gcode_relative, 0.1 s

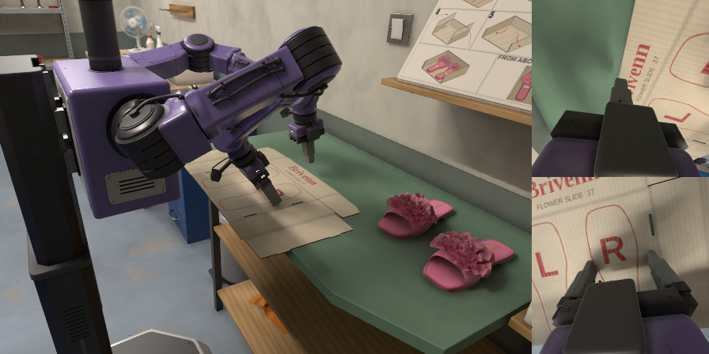R 404 -48 840, 50 -4 -87, -8 -100 0, 94. L 593 17 878, 19 0 -98, -98 4 -19, 0. Base. Camera -77 -839 1335, 46 77 -44, 86 -51 2

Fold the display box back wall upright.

T1 G91 G1 X0.0 Y0.0 Z0.0 A0.0 B0.0 C0.0 S94.0
T2 G91 G1 X6.8 Y-17.6 Z-6.7
